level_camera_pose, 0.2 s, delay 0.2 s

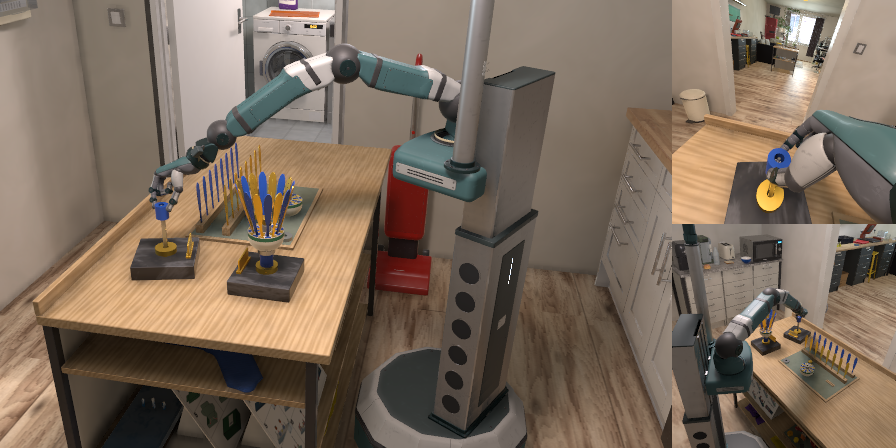R -424 707 1504, -19 87 -46, -93 -1 37, 14, tips 15 27 124, 15 69 125, 7 45 62. Base. Camera 882, 1 45 90, 100 -3 0
R394677626481587454407499537014t500500500i500500500m500500500 B500500500

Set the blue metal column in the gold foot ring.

R394691626481587454407499537000t501513496i502487497
